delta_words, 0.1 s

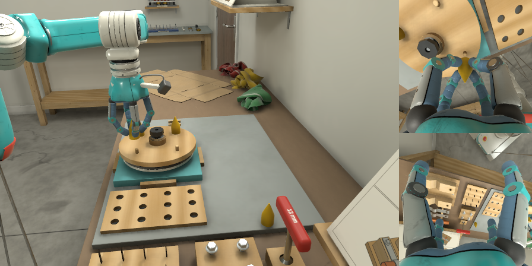R -269 105 202, 0 100 0, 40 0 92, 126, tips 0 -73 123, 72 0 123, 0 72 123, -72 0 123. L -154 297 619, 0 100 0, 40 0 -91, 19, tips 0 16 123, 17 0 122, 0 -17 123, -16 0 123. Base. Camera 425, -1 45 89, 100 2 0

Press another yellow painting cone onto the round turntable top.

R right 0 tipaway 0 L right 1 down 9 away 1 tipaway 0 close 15t500493497i491500496m500511495r509500496 B500500500
